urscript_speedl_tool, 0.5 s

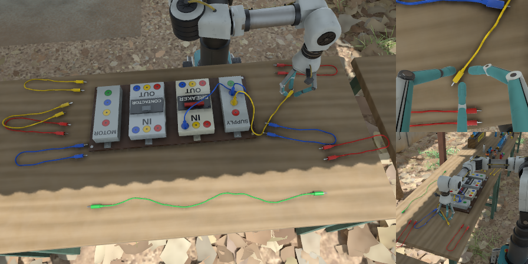R 327 829 570, 0 100 0, -81 0 59, 26, tips 0 -19 200, 17 10 200, -16 10 199. Base. Camera 876, -2 90 44, 100 2 0

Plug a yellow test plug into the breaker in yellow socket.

speedl(in_tool([-0.013, 0.009, 0.061, -0.01, 0.00, -0.01]), a=5)
rq_move(217)
set_thumb([0.000, 0.000, 0.000])
set_index([0.000, 0.000, 0.000])
set_middle([0.000, 0.000, 0.000])
set_base([0.000, 0.000, 0.000])
